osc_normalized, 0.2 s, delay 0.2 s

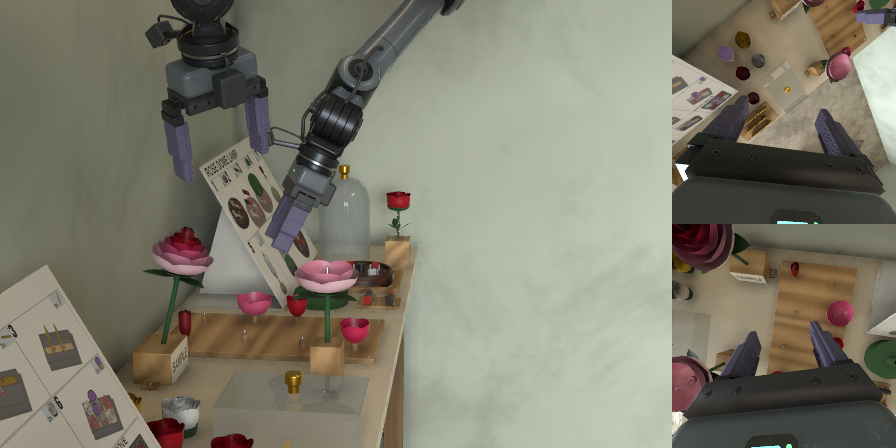R 357 -279 190, 43 14 -89, 31 -95 0, 70. L 351 106 382, 0 -32 -95, -72 -66 23, 94. Base. Camera 65 1270 565, 12 -97 -22, -99 -13 0

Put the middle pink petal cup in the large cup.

[0.136, -0.212, -0.147, 0.000, 0.000, 0.000, -0.48, 0.000, 0.000, 0.000, 0.000, 0.000, 0.000, -1.00, 0.000, 0.000, 0.000]
